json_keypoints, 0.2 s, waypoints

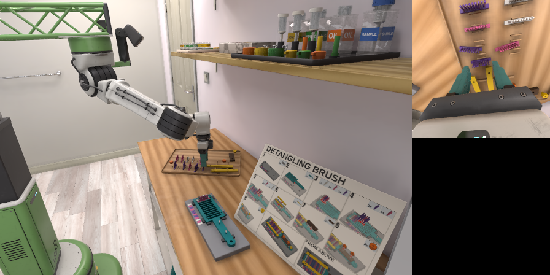R 742 3 50, 0 0 -100, 45 89 0, 50. Base. Camera 412 -997 620, 30 87 -38, 94 -34 -4
{"arm": {"points": [741.4, 2.6, 169.9, 726.1, -28.6, 49.8, 757.5, 34.4, 50.0]}, "base": [0.0, 0.0, 0.000]}

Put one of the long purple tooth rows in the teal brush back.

{"arm": {"points": [741.8, 3.1, 156.5, 726.6, -28.1, 36.3, 758.0, 34.9, 36.6]}, "base": [0.2, 0.2, 0.000]}
